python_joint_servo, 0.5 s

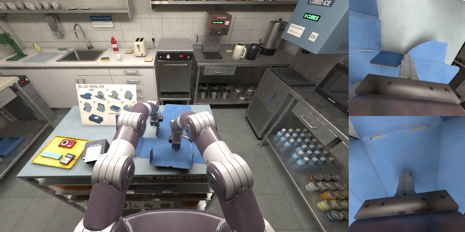R joints -21 54 15 72 0 38 -64, 517 -14 895, 1 0 -100, -100 9 -1, 0. L joints -7 64 6 53 -1 40 -88, 671 116 952, 29 -3 -96, 95 -9 29, 0. Torso joints 769. Base. Head 0 43. Camera 24 1 1649, 73 0 -69, 0 -100 0
right.servo_j([-0.368, 0.948, 0.258, 1.262, -0.006, 0.662, -1.109])
right.gripper.move(0.000)
left.servo_j([-0.123, 1.113, 0.099, 0.933, -0.011, 0.700, -1.534])
left.gripper.move(0.000)
torso.move(0.769)
base.move(0.000, 0.000, 0.000)
head.move(0.000, 0.758)

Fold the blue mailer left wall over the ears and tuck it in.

right.servo_j([-0.366, 0.967, 0.262, 1.253, -0.005, 0.653, -1.113])
left.servo_j([-0.125, 0.813, 0.232, 1.271, -0.013, 0.563, -1.536])
torso.move(0.768)
